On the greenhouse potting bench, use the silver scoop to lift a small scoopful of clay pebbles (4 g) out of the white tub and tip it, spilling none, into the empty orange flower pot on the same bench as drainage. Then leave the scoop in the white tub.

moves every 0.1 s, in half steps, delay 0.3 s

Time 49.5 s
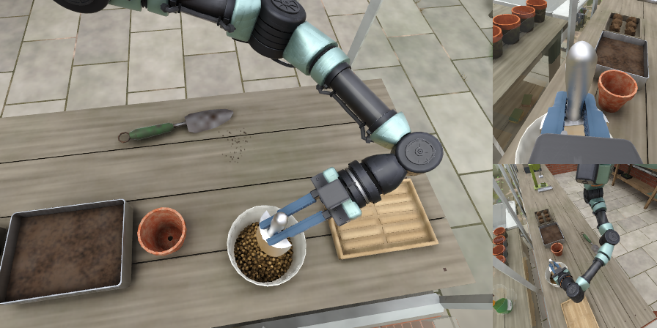C563 R513619276418544464459499591017e517584356

R503498503498500501500
R503498501498500501500
hold
R500500500
hold
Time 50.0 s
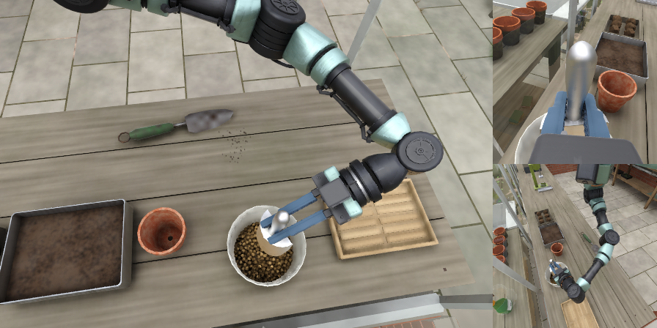C563 R514619276417542463459499591017e517584356

hold
R501500502499500503500
hold
R503500501497500503500
hold
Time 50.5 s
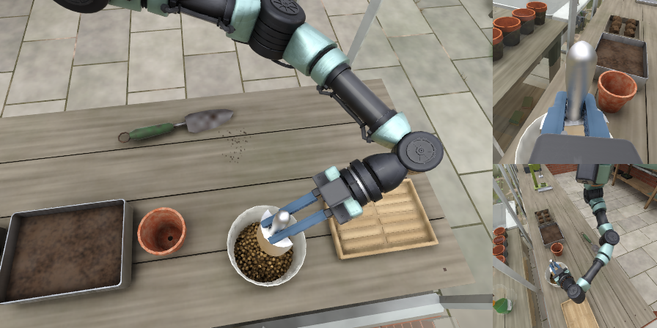C563 R514619276417542463459499591017e517584356

hold
R501498502
hold
hold
R502500499499500503500
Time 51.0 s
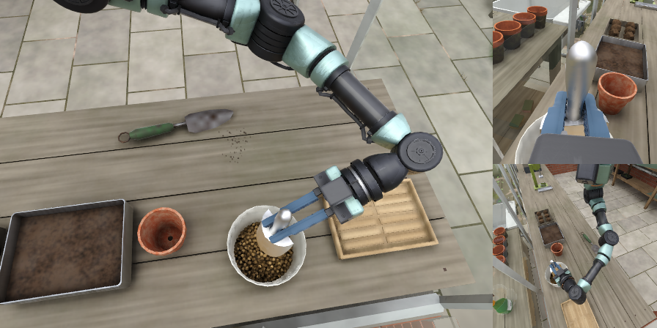C563 R514619277416540462459500591017e517585355

R503502501
R503502501499500503500
R503500503
R503500501
hold
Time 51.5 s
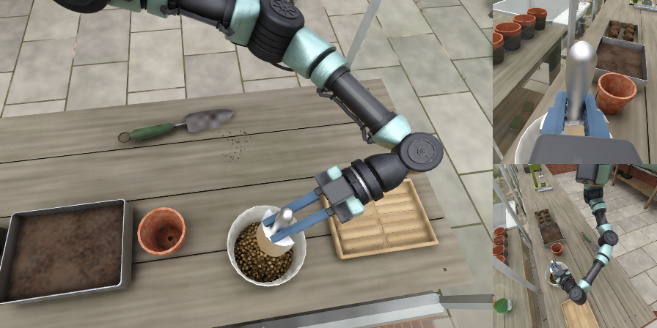C563 R515620277416538462459500591017e516585355

hold
hold
R501498502499500503500
hold
R503498501499500503500
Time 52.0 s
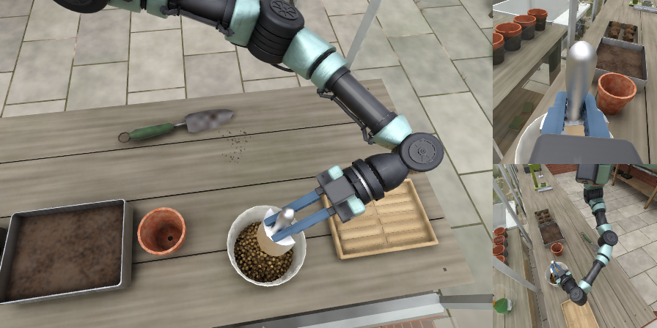C563 R515620277416538462459500591017e516585354

R503498501499500503500
R503498501497500503500
R501498502
hold
hold
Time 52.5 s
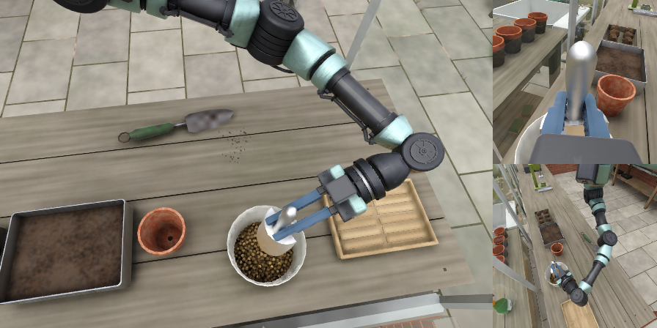C563 R516619277415535462459500591017e516586354

hold
hold
hold
hold
hold
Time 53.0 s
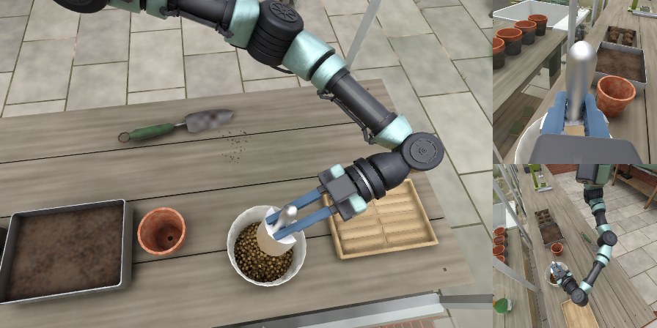C563 R516619278415535461459501591017e516586354

hold
hold
hold
hold
hold
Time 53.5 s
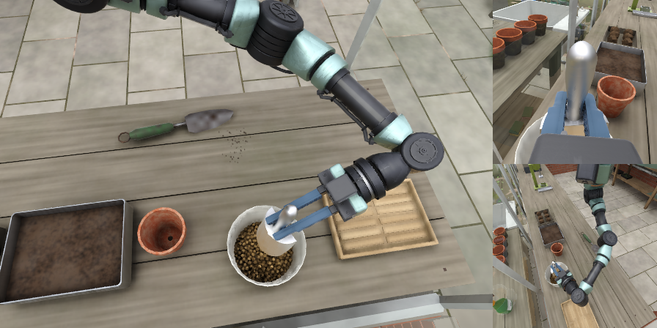C563 R516619278415535461459501591017e516586354

hold
hold
hold
hold
hold
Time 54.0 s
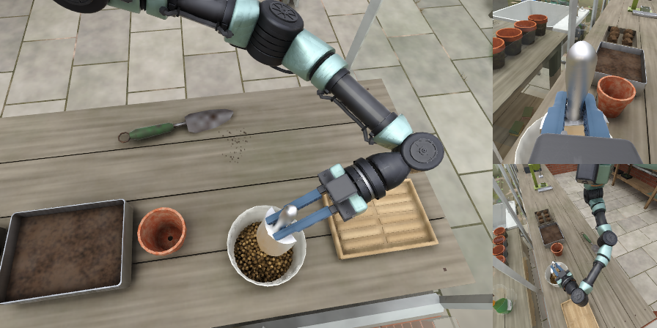C563 R516619278415535461459501591017e516586354

hold
hold
hold
hold
hold
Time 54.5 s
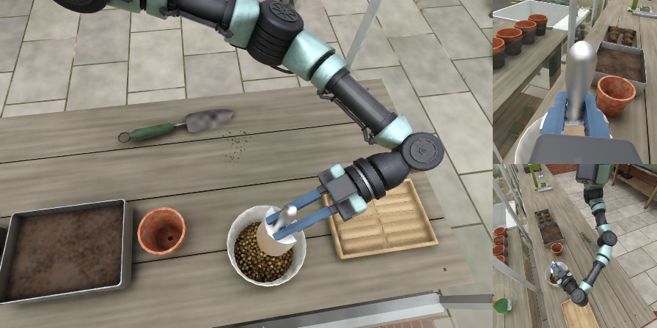C563 R516619278415535461459501591017e516586354

R497508497503500497500
R491518492506500492500
R483530489508500487500
R478538486511500483500
R480540486511500483500
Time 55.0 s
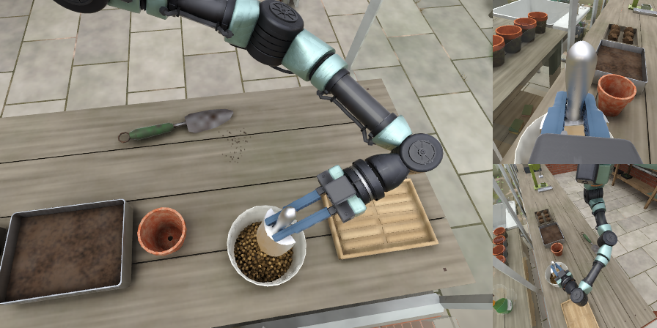C563 R515620277415537462459500591017e516586354

R485538488510500486500
R491534492
R495530497501500497500
R501528502
R505524503
